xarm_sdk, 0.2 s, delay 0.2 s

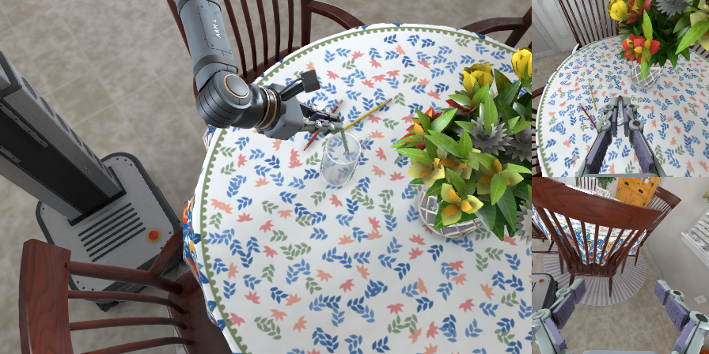R 599 -325 263, 30 82 -48, 95 -20 26, 106. L 445 547 287, 29 72 -63, 93 -36 2, 6. Camera 716 248 997, -33 19 -93, 56 83 -3
right.set_servo_cartesian([598.8, -325.4, 263.2, 151.6, -56.9, 102.7])
right.set_gripper_position(850)
left.set_servo_cartesian([445.2, 546.8, 287.1, 178.2, -51.2, 70.5])
left.set_gripper_position(47)

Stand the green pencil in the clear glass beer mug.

right.set_servo_cartesian([599.0, -325.3, 263.2, 151.8, -56.8, 102.5])
left.set_servo_cartesian([444.6, 569.7, 201.3, 173.8, -42.1, 73.0])
left.set_gripper_position(0)
